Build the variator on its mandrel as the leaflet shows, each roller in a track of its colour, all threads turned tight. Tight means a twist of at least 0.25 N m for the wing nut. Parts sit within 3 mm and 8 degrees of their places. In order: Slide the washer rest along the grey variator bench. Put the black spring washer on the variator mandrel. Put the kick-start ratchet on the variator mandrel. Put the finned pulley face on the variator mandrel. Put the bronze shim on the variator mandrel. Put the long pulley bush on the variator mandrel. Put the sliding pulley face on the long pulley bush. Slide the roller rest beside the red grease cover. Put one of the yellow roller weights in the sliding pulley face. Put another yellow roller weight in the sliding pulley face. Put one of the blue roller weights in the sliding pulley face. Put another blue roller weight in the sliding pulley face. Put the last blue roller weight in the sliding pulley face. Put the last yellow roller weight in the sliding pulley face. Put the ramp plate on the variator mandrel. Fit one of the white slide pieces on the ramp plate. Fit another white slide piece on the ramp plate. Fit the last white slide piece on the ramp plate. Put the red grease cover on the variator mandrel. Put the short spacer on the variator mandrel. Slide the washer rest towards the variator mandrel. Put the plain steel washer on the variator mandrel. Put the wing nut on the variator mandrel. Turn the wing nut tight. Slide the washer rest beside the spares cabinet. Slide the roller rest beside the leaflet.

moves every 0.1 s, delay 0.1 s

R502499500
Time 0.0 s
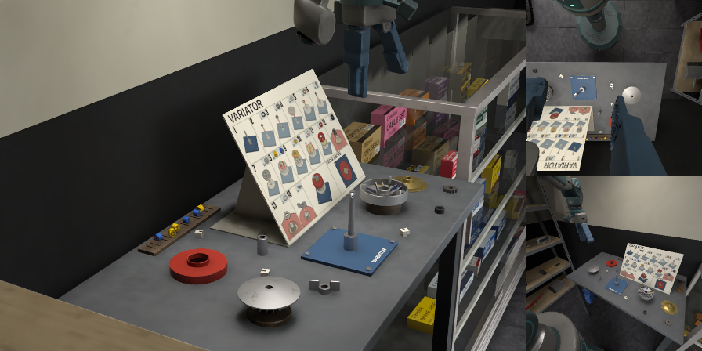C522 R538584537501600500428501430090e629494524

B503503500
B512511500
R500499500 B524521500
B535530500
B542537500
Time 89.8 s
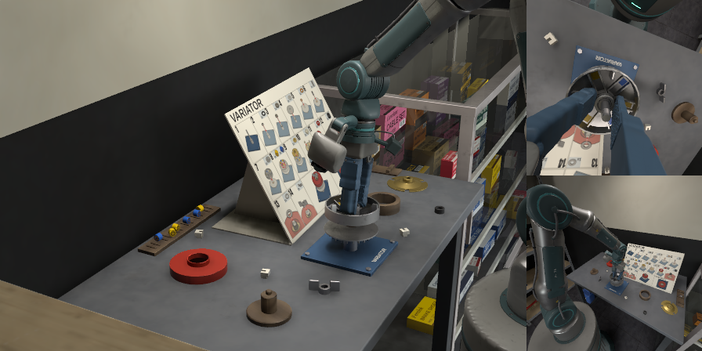C522 R541657583492599486450484415029e601532542

R501502499
hold
R500499500
hold
R501499500500500499510
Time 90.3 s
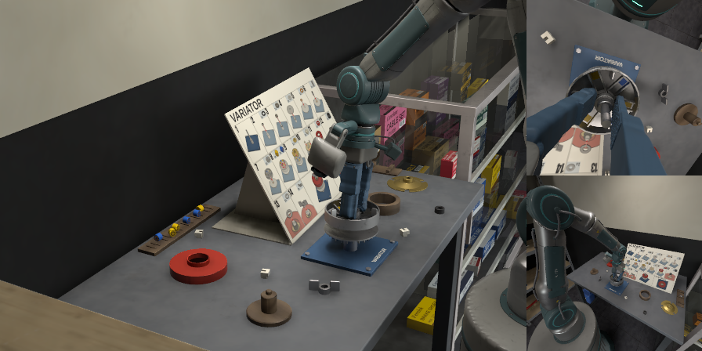C522 R541659583492599486450484415029e600533543

R501499500500500500505
hold
hold
R501500500500500500500
hold
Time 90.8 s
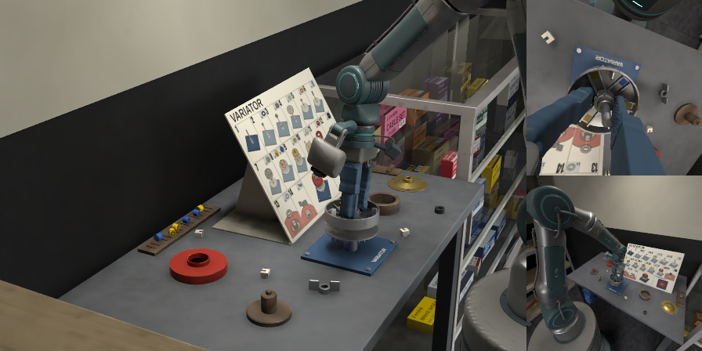C522 R541659583492599486450484415034e600533543

hold
R501492499
R500482498
R498468498
R493461497501498500500
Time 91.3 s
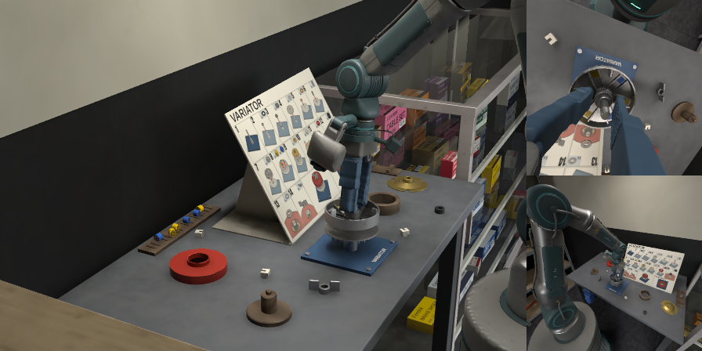C522 R541654582492599486450484415034e601532541

R478470495503490499500
R461485492506480498500
R448497490508474497500
R443502489508473498500
R443505489508473500500
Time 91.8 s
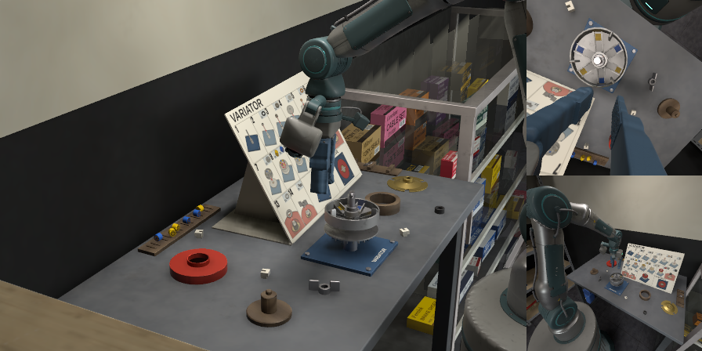C522 R523644580498600494476494403034e597532539

R442507491508473501500
R442509494509473502500
R442511497509472503500
R443514501508472504500
R443517505508472504500
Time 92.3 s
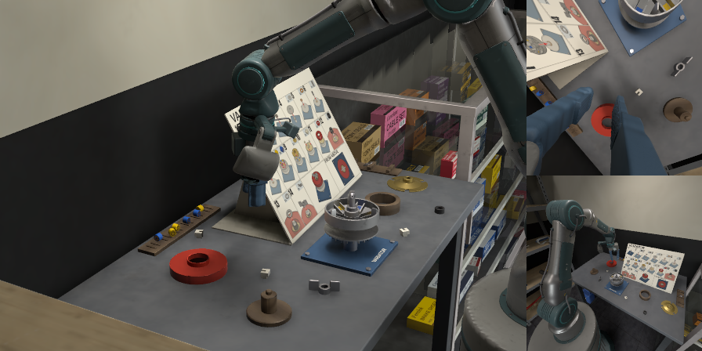C522 R493649577497600509525509404034e577541541

R445521509508472504500
R446523512508472505500
R446524513508472507500
R447523513507473507500
R451521512506475507500
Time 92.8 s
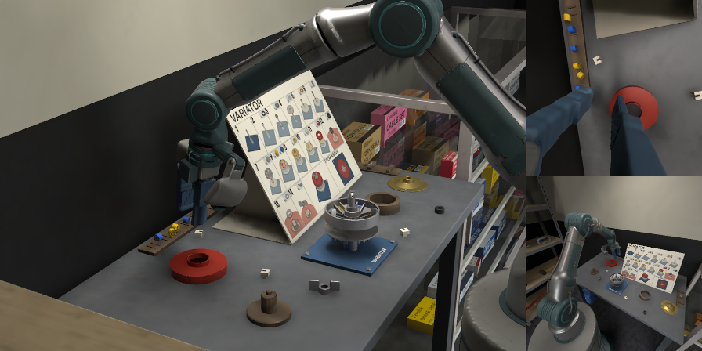C522 R464661582484597517567524429034e558554544

R456518511505478507500
R468513509504484506500
R480508506502490505500
R492503504501495503500
hold
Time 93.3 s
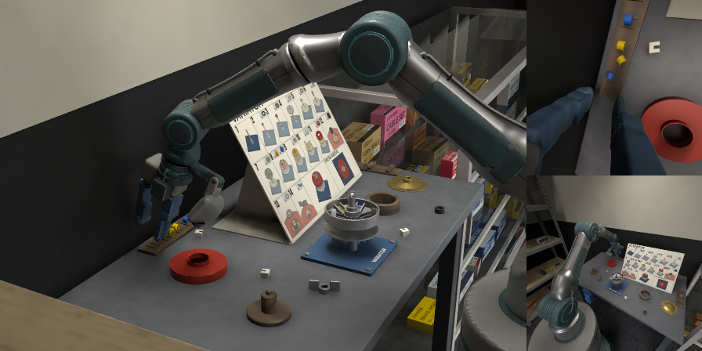C522 R446669586471594516582533454034e547566548

hold
R501498500
R501498500500500501479
hold
R502499500500500500500
hold
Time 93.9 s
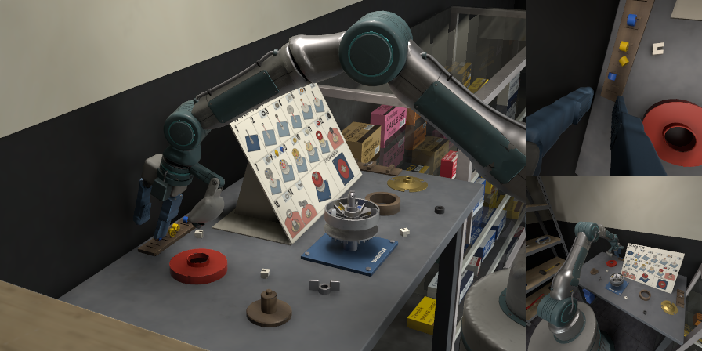C522 R446669587470594517582534454030e547566548

R501499500
R501498500
R500499500
R497502502
R492506505
R488509508
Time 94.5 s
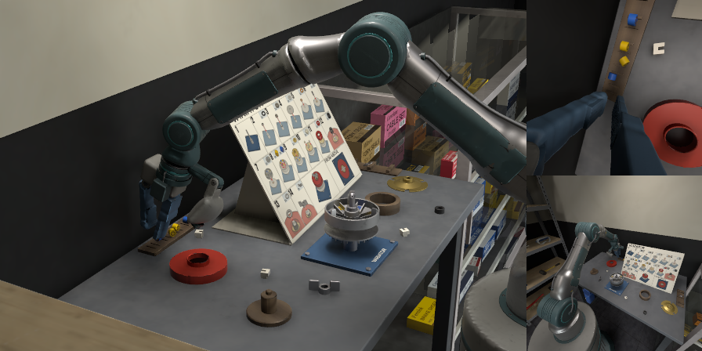C522 R445671587470594517582534454013e545569549

R488510508
R491510505
R495508503
R498506501
R500504501
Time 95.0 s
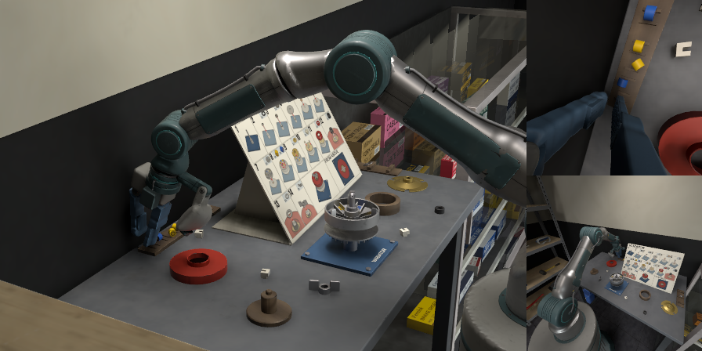C522 R440676590471594516582534454013e541575551

R501501500
hold
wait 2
R502499498
R502500497
R501500495500499500500
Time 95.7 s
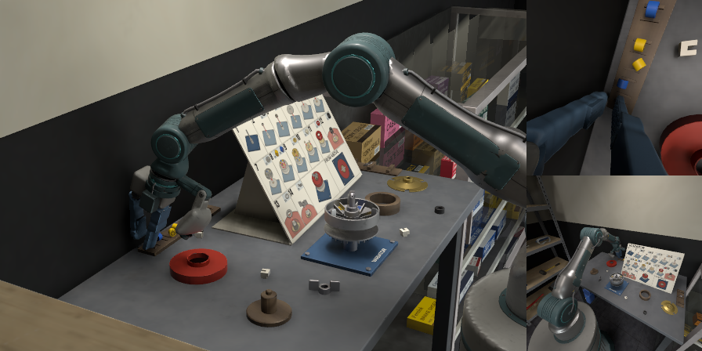C522 R439677590470594517582534454013e541575551

R501499494
R501499493500499500500
R502499493500498500500
R502498493
R501498493500498500500
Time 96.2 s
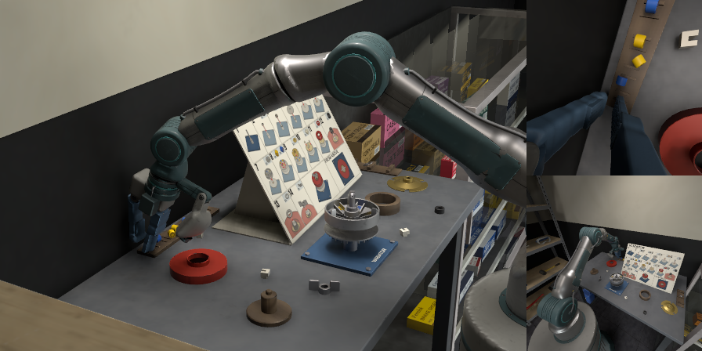C522 R439678587470594516583534456013e541575550

R501499493
R501499493500498501500
R502498493
R501499493500498500500
R501499494
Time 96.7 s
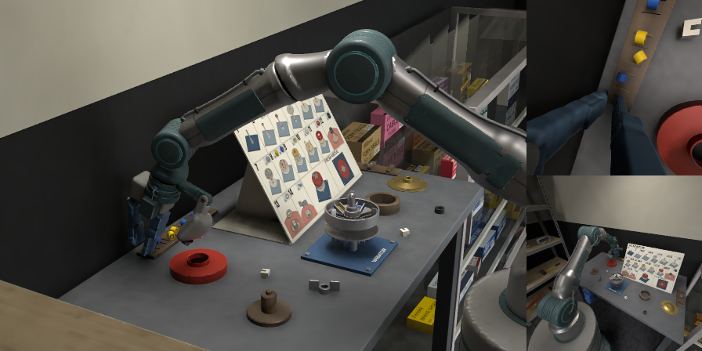C522 R439677584469594515584535459013e541573548

R501499495499499500500
hold
hold
hold
hold
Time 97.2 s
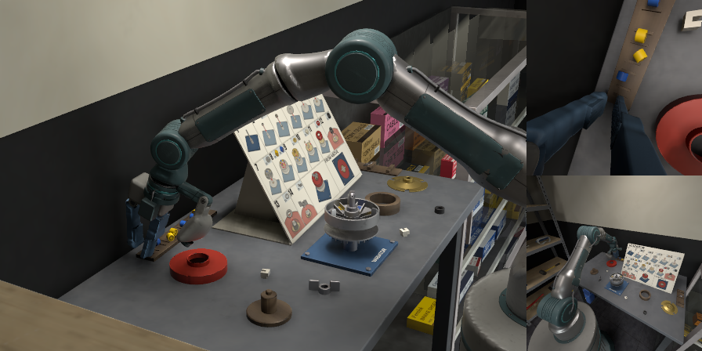C522 R439677582469594514585534460013e541573548

hold
R503499499
R504499498500499500500
R505499497500498500500
R505500497500498500500
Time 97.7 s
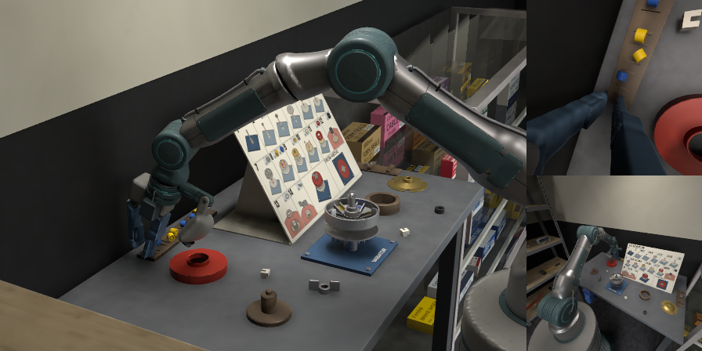C522 R440677581469594514585534460013e541573548

R505500497500498500500
R505499497
R504499498500499500500
hold
hold
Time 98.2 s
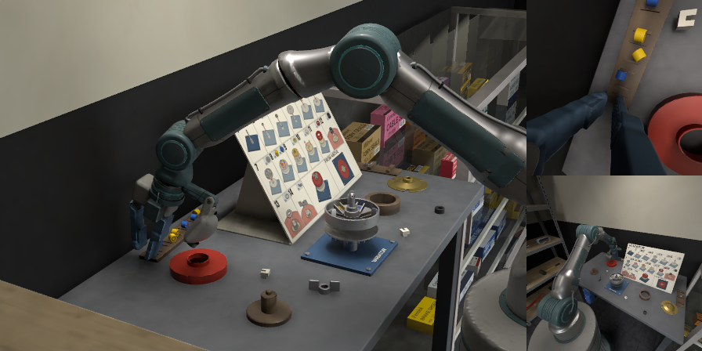C522 R441677580469594514586534463013e543571547

R501499500
R501497500
R501492500
R504489500498500496500
R510491501495501489500
R514496502492501482500
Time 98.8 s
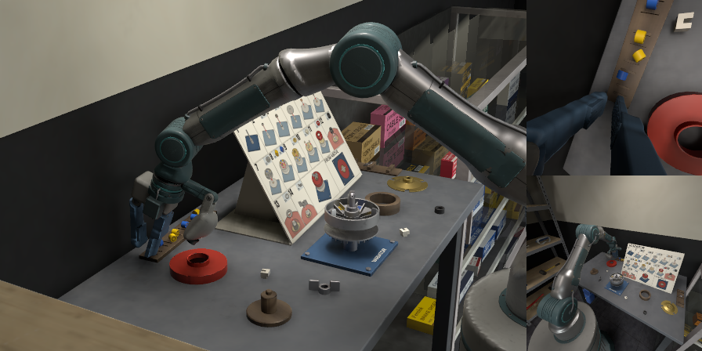C522 R442675580471595513587532463013e543571547

R517498501491501478500
R517497500491501478500
R514497500493501483500
R510498501495500489500
hold
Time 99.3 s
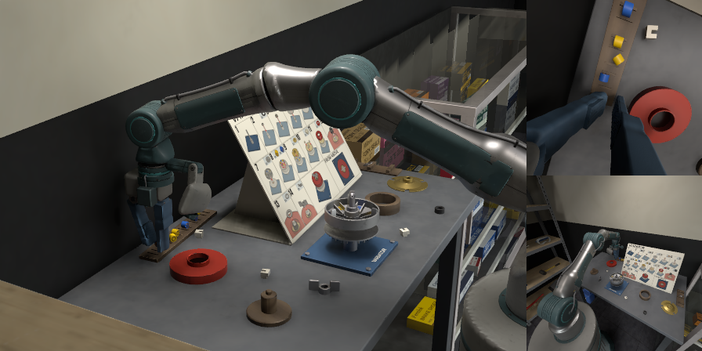C522 R449674580503600498591496459013e535586552

R503499500
hold
hold
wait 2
R503498500
hold
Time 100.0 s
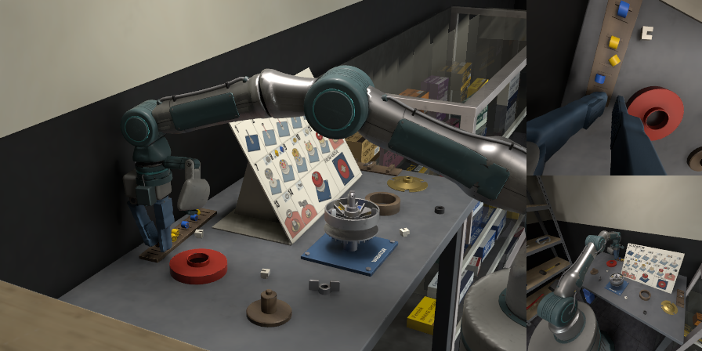C522 R450674581508600496591491459013e533590553

hold
hold
R501498500500500500534
hold
hold
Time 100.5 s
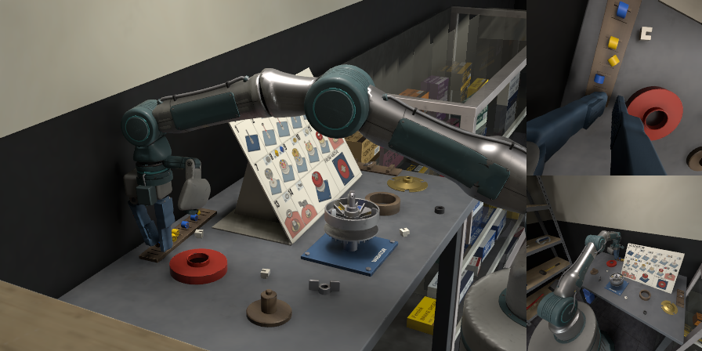C522 R450674581508600496591491459019e534590553

R502499500
hold
hold
hold
R500503500500501500500
R498508500
